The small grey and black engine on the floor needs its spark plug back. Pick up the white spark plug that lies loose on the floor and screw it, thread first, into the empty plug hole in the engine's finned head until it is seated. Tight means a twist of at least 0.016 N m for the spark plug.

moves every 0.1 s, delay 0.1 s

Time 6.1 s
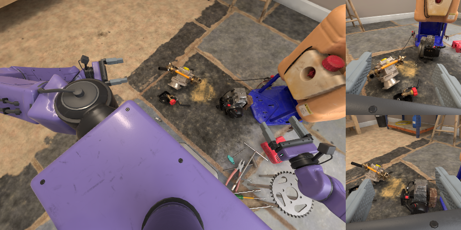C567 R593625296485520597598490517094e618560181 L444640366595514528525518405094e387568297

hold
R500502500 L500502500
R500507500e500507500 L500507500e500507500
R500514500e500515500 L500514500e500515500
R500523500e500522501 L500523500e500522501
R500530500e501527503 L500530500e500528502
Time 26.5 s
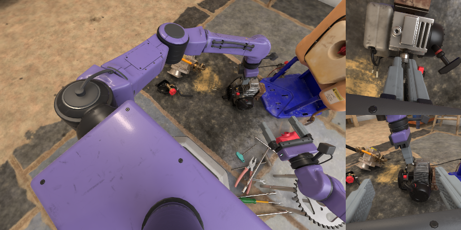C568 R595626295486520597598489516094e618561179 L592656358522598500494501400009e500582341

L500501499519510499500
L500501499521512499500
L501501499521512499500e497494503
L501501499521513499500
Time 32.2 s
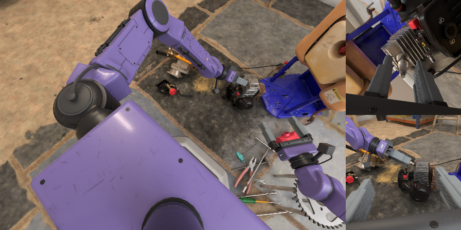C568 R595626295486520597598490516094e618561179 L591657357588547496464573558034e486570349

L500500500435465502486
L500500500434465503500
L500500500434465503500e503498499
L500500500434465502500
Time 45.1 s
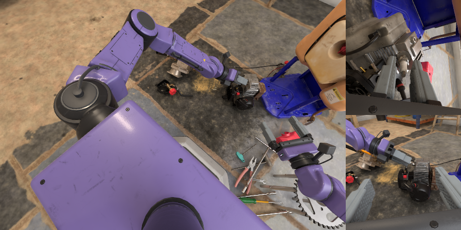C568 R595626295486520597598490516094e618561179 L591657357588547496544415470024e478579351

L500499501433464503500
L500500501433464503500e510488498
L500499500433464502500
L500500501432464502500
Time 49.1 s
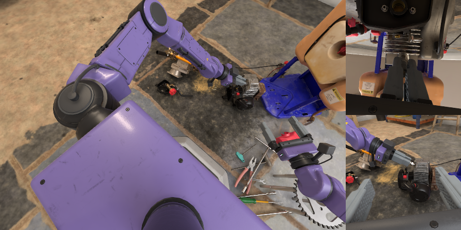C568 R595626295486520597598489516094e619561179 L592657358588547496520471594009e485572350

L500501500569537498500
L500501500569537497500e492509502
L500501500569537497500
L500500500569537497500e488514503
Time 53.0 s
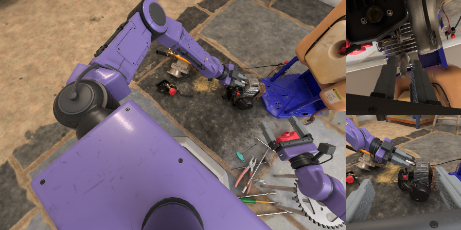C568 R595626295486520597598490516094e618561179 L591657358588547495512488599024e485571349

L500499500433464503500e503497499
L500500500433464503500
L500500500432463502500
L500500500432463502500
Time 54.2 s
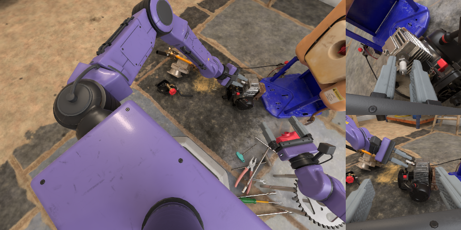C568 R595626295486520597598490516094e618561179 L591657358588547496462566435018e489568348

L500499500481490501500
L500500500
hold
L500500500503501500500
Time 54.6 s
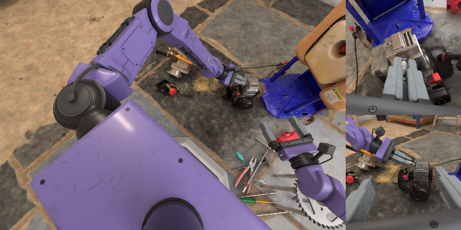C568 R595626294486520597598490516094e618561179 L591657358588547495470548417009e489568348

L500500500521511499500e497504502
L500500500542522498500
L500500500558531498500
L500500500565535498500
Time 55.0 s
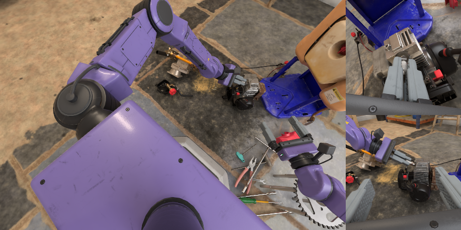C568 R595626295486520597598489516094e618561179 L591657358588547496461568438009e488569348

L500500500567536498500e496502502
L500500500568537498500
L500500500569537498500
L500500500569537498500
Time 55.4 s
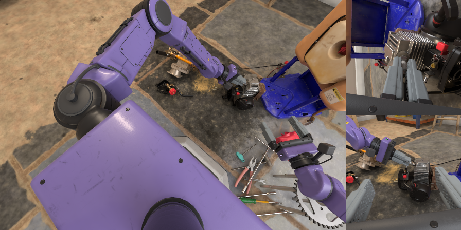C568 R595626295486520597598489516094e618561179 L592657358588547496454587517009e488569349

L500500500569537498500
L500501500569537498500e497504501
L500501500569537498500
L500501500569537498500e494505502
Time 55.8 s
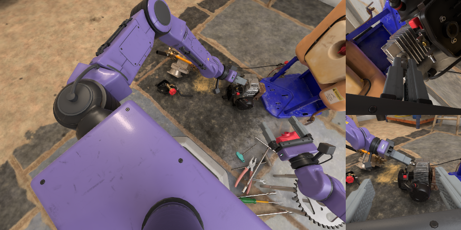C568 R595626295486520597598489516094e618561179 L592657358588547496484537591009e487570349

L500501500569537498500
L500501500569537498500e494506502
L500501500569537498500
L500501500569537498500e493507502
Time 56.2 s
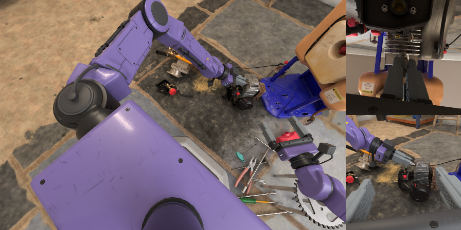C568 R595626295486520597598489516094e618561179 L592657358588547496520472594009e485571350

L500501500569537498500
L500501500569537497500e491509502
L500501501569537497500e490510502
L500501501569537498500
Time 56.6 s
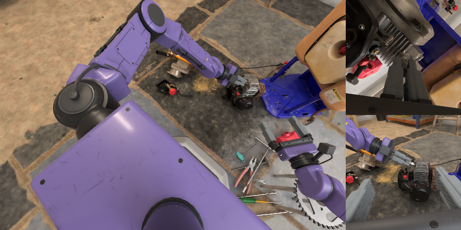C568 R595626295486520597598489516094e618561179 L592657358588547496546418534009e482574350

L500500501569537498500e488513502
L500500501569537498500
L500500501569537497500
L500500500569537497500
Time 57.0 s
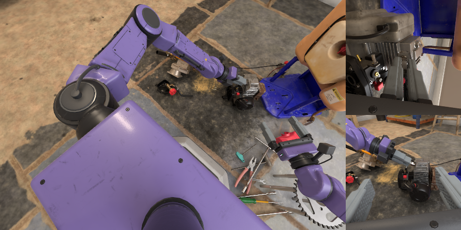C568 R595626295486520597598489516094e618561179 L592657358588547496536428441009e478579351

L500500500569537497500
L500500500566535497500
L500500500548526498500
hold
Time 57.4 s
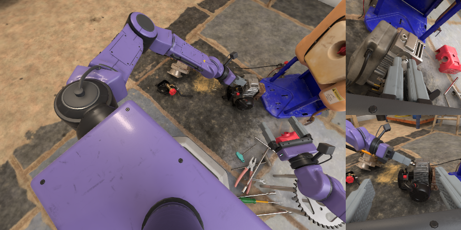C568 R595627295486520597598490516094e618561179 L592658358588547496506481402009e475584351

hold
hold
hold
hold
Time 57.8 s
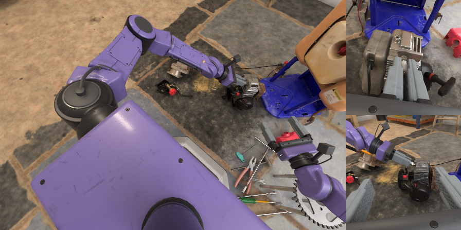C568 R595627295486520597598490516094e618561179 L592658358588547496497496400009e475584351

L500500500500500500515
hold
hold
hold
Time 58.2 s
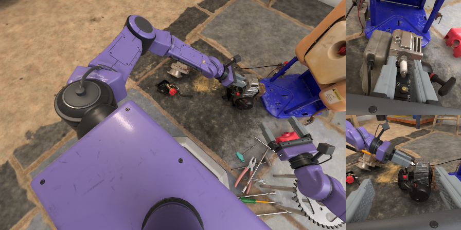C568 R595627295486520597598490516094e618561179 L592658358588547496497496400024e475584351

L500500500489494500500
L500500500468483501500
L500499500449473502500e507491501
L501499500438467502500
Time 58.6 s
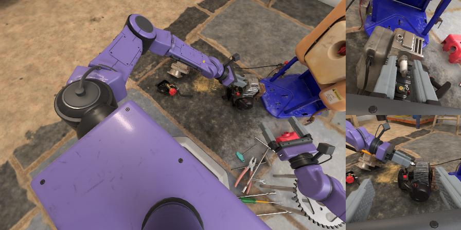C568 R595627295486520597598490516094e618561179 L592658358588547496511470405024e476582351

L500499500434464502500
L500499500432463502500
L500500500431463503500
L501500500431463503500
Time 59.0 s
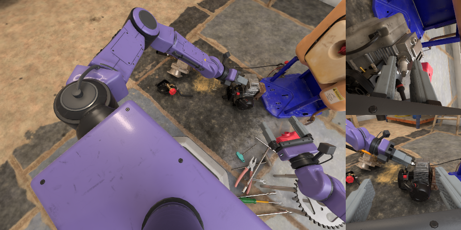C568 R595626295486520597598490516094e618561179 L592657357588547495544415472024e479578351

L500500501432463503500
L500500501432463503500
L500500501432463502500
L500500501431463502500
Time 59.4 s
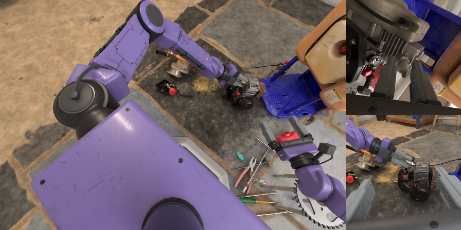C568 R595626294486520597598490516094e618561179 L592657357588547496544422546024e483573350

L500500501431463502500
L500500500431464502500e505495498
L500500500431464503500
L500500500431464503500
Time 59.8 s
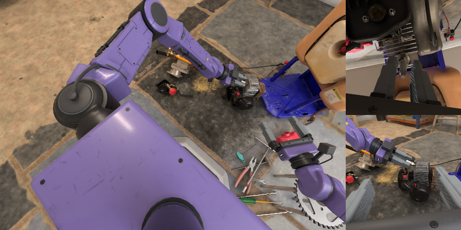C568 R595626295486520597598489516094e618561179 L592657358588547496509492599024e486571349

L500499500431463503500e503496499
L500500500431463503500
L500500500431463502500
L500500500432463502500
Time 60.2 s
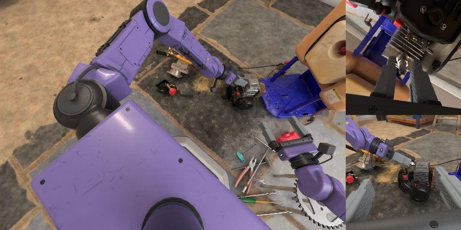C568 R595626295486520597598490516094e618561179 L592657358588547496471562573024e487570349

L500500500432463502500
L500500499431463503500
L500499500431463502500
L500499500431463502500e501499500
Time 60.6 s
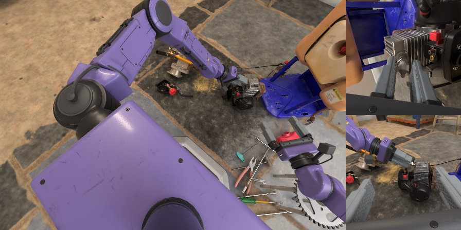C568 R595626294486520597598490516094e618561179 L592657358588547496453588495024e489568348

L500500500431463502500
L500500500431464502500
L500500500440468502494
L500500500455476502500
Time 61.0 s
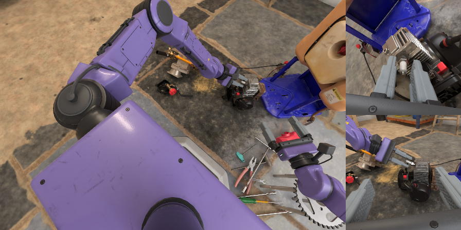C568 R595626295486520597598490516094e618561179 L592657358588547496464561429018e489568348

L500500500473485501482
hold
L500500500495497500500
hold
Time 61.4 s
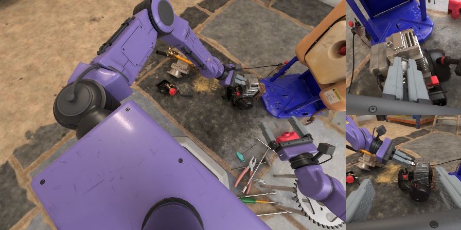C568 R595626295486520597598490516094e618561179 L592657358588547496474541413009e489568348

L500500500511506500500
L500500500532517499500e497504502
L500500500552528498500
L500500500563534498500
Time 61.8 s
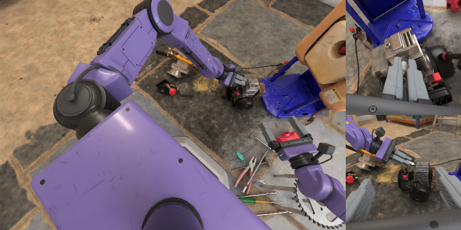C568 R595626295486520597598490516094e618561179 L592657358588547496463563431009e489569348

L500500500568536498500
L500500500569537498500e498503502
L500500500570538498500
L500500500570538498500
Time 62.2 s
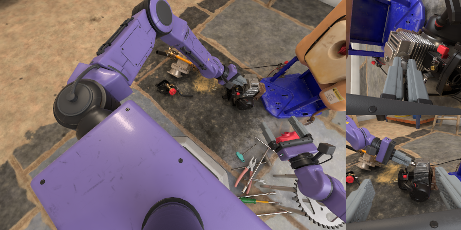C568 R595626295486520597598490516094e618561179 L592657358588547496455587521009e488569348

L500500500570538498500
L500500500570538498500e496504501
L500500500570538498500
L500500500570538498500
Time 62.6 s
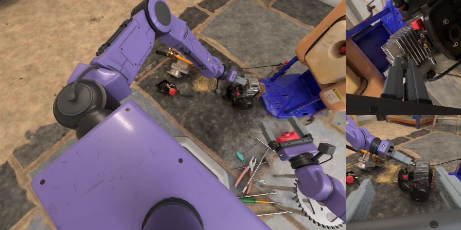C568 R595626295486520597598489516094e618561179 L592657358588547496477550584009e487570349

L500500500570538498500
L500500500570538497500e494506502
L500500500570538497500
L500500500570537497500
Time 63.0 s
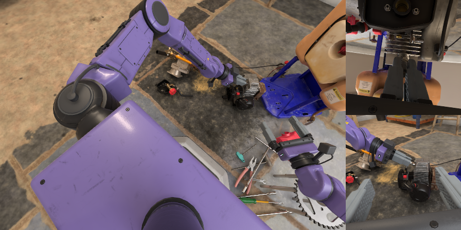C568 R595626295486520597598490516094e618561179 L592657358588547495518475595009e485571350

L500500500570537497500
L500500500570537497500
L500500500570538497500e492509502
L500500500570538498500
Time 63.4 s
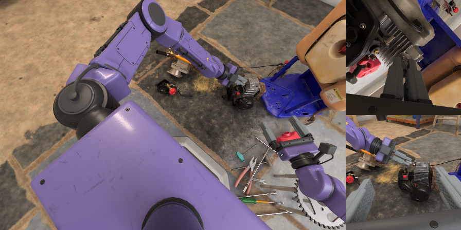C568 R599625292487520597598490516094e622560176 L596656355588547495547416526009e488572348

L500500500570538497500
L500500500570538497500
L500500500570538497500
L500500500570537497500
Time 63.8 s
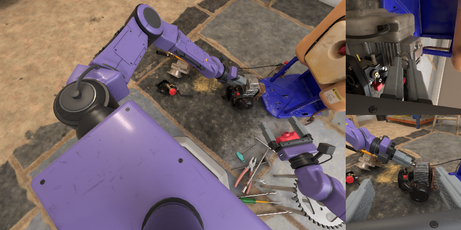C568 R595626295486520597598489516094e618561179 L592658358588547495539422451009e480577351

L500500500570537497500
L500500500570537497500
L500500500558531498500
L500500500538520498500
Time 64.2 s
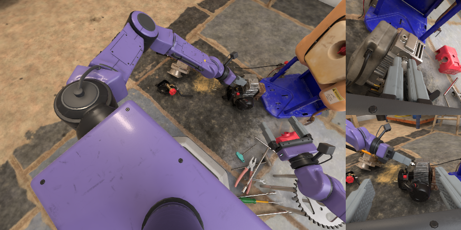C568 R595626295486520597598490516094e618561179 L592658358588547496503486401009e476582351

L500500500518510499500
hold
hold
hold
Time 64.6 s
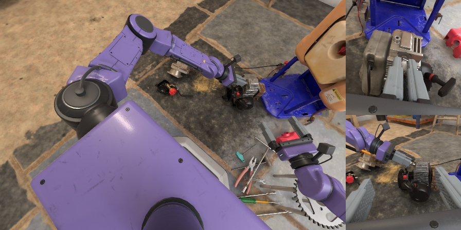C568 R595626295486520597598489516094e618561179 L592658358588547496497496400009e475583351

L500500500500500500515
hold
hold
hold
L500500500496498500500
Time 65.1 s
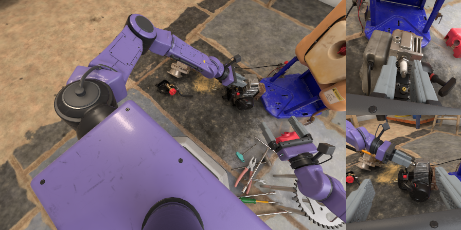C568 R595626295486520597598490516094e618561179 L592658358588547496497496400024e475583351

L500500500479489501500
L500500500458478501500e505491500
L500499500443469502500
L500500500435465502500
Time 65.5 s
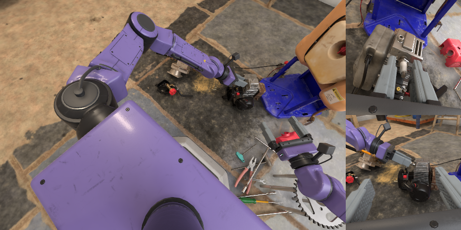C568 R595626295486520597598490516094e618561179 L592658358588547496516462409024e477581351

L500500500433464503500
L500500500432463503500
L500500501431463503500
L500500500431463502500e510490498
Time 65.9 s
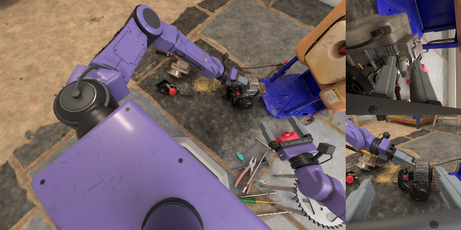C568 R595626295486520597598490516094e618561179 L592658357588547496546413482024e481576351

L500500501432463502500
L500500500432463503500
L500499501431463503500
L500500500431463503500
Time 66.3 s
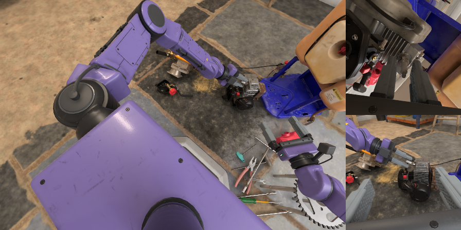C568 R595626294486520597598490516094e618561179 L592657358588547496541428555024e484573350

L500499500431463502500e507494498
L500500500431463502500
L500500500431464502500
L500500500431464502500e504496498
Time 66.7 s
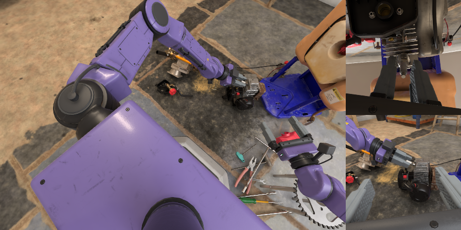C568 R595626295486520597598490516094e618561179 L592657357588547496509492599024e487571349

L500500500432464503500
L500500500431463503500
L500500500431463503500e503497499
L500500500431463503500
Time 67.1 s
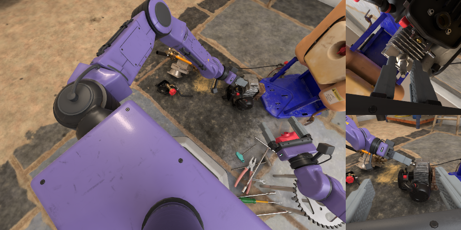C568 R595627295486520597598490516094e619561179 L592658358588547496470562573024e488570348

L500500500431463502500
L500499500432463502500
L500500500431463502500e501500500
L500500500431463502500
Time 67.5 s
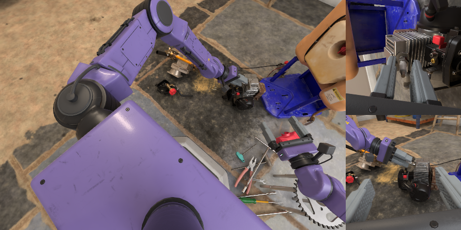C568 R595626295486520597598490516094e618561179 L592657358588547496453588495024e489569348

L500500500431463502500
L500500500434465502494
L500500500447472502500
L500500500464481501482
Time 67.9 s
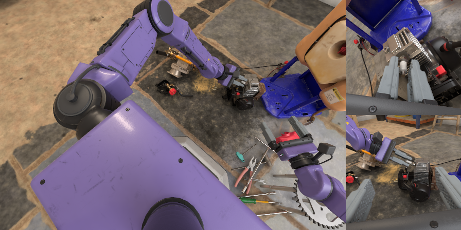C568 R595626295486520597598490516094e618561179 L592657358588547496469551420010e490568348

L500500500480489501500
L500500500
hold
L500500500503502500500
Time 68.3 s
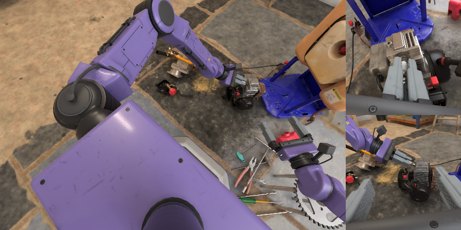C568 R595626295486520597598490516094e618561179 L592657358588547496474540412009e490568348

L500500500522512499500e498502501
L500500500543523499500
L500500500559531498500
L500500500566535498500e497503502
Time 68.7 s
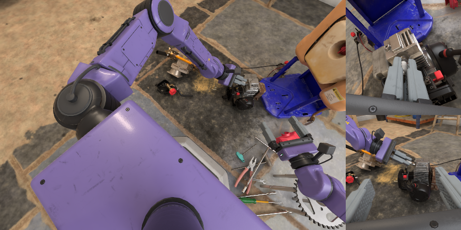C568 R595626294486520597598490516094e618561179 L592657358588547496458574448009e489568348

L500500500569537498500
L500500500570537498500
L500500500570538498500e497502502
L500500500570538498500
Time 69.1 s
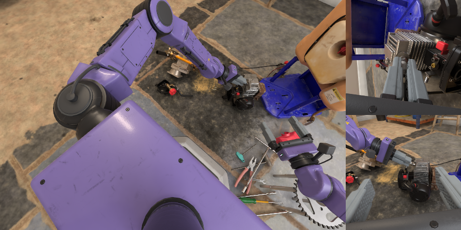C568 R595626295486520597598489516094e618561179 L592657358588547496456584532009e489569348

L500500500570538498500
L500500500570537498500
L500500500570537497500e496503501
L500501500570538498500
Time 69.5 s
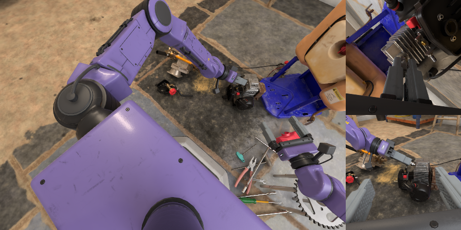C568 R595626295486520597598490516094e618561179 L592657358588547496487533594009e488570349

L500501500570538498500e493505502
L500501500570538498500
L500501500570537497500
L500501500570537497500
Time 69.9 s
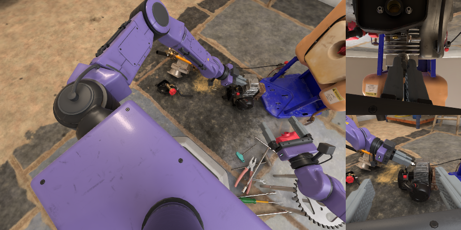C568 R595626295486520597598489516094e618561179 L592657358588547496523466591009e486572349

L500501500570537498500
L500501500570538498500e492507502
L500500500570538498500
L500500500570538498500
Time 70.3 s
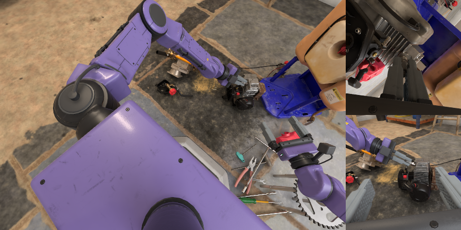C568 R595626295486520597598489516094e618561179 L592657358588547496547416527009e484574350

L500500500570538497500
L500500500570538497500
L500500500570538497500
L500500500570537497500
